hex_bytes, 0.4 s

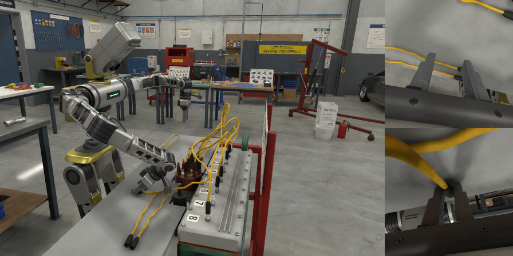R -227 593 1045, -66 73 20, -30 0 -95, 16. L -35 413 1588, 0 100 0, -16 0 -99, 41. Base. Camera 610, 0 28 96, 100 -2 0

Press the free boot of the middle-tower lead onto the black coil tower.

6CC7FE6917E28527DFFFF800800800800800800A13800800800
